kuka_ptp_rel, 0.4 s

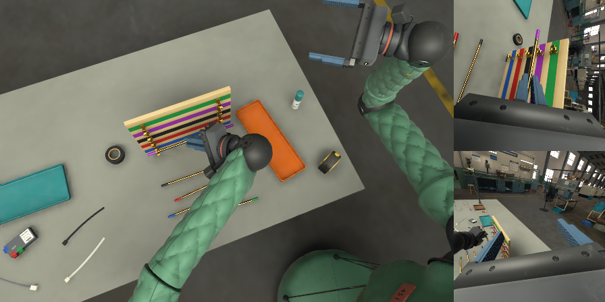R joints 49 40 9 134 -125 90 -3, 641 -377 490, 95 30 -12, 32 -87 38, 110. L joints 91 20 -84 111 -146 104 154, 800 -73 233, 83 18 -53, 55 -38 74, 7. Torso joints 535. Camera 532 127 1063, 19 -27 -94, -82 -57 -1

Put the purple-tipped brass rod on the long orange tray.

R: PTP_REL {A1 0.11, A2 0.04, A3 0.01, A4 -0.03, A5 0.05, A6 0.06, A7 0.03}
L: PTP_REL {A1 -0.37, A2 0.81, A3 0.60, A4 6.45, A5 0.75, A6 4.90, A7 2.83}
L: GRIP(0.0)
